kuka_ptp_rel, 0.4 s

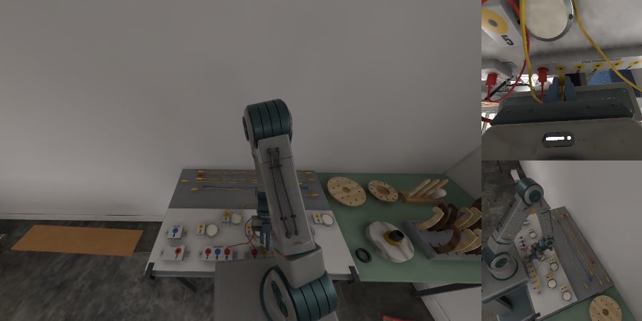R joints -15 39 -13 140 18 45 -11, 226 30 78, -66 6 -75, -9 -100 0, 10. Torso joints 569. Base. Camera 5 144 785, 72 -5 -69, -7 -100 0

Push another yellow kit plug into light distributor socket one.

PTP_REL {A1 -0.21, A2 2.51, A3 0.03, A4 -0.52, A5 1.60, A6 -1.65, A7 -1.41}
GRIP(0.0)
